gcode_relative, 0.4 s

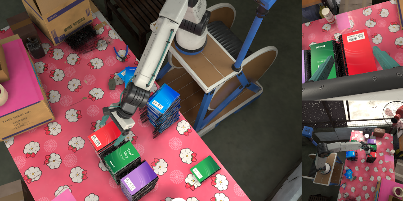R 897 257 303, 60 1 -80, 1 -100 0, 97. Camera 1046 732 1546, -27 -36 -89, -82 57 2

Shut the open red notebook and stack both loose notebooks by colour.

G91 G1 X-67.8 Y56.5 Z11.7 A0.2 B-1.2 C-1.3 S99.8
